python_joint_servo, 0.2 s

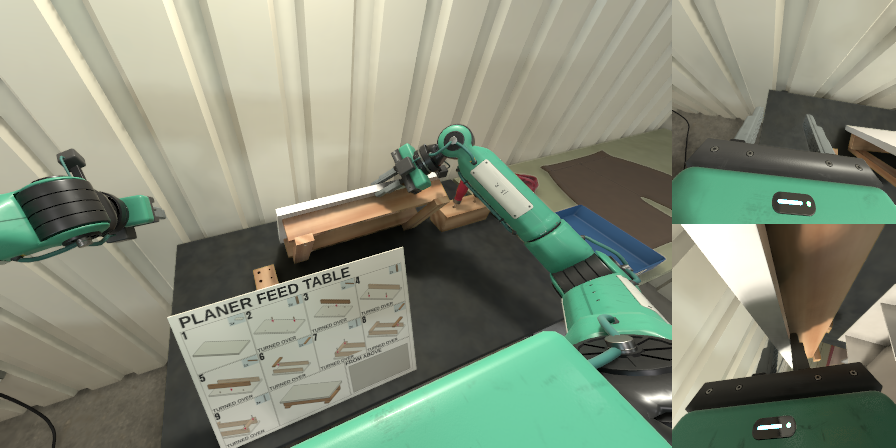R joints 33 54 -17 101 -86 77 102, 616 -327 238, 33 67 -67, -89 -2 -46, 19. L joints 100 51 -101 120 -131 70 78, 643 211 283, 72 0 -70, -1 -100 -1, 60. Torso joints 706. Base. Head -20 45. Camera 131 -29 659, 67 -25 -70, -35 -94 0
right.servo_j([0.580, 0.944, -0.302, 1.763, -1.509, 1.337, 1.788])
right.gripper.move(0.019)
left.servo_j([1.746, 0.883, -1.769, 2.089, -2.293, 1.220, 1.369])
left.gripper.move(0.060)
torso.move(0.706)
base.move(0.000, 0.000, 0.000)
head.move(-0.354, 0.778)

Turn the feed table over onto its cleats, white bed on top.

right.servo_j([0.356, 1.006, -0.160, 1.913, -1.506, 1.186, 1.705])
right.gripper.move(0.000)
left.servo_j([1.744, 0.882, -1.771, 2.087, -2.295, 1.219, 1.370])
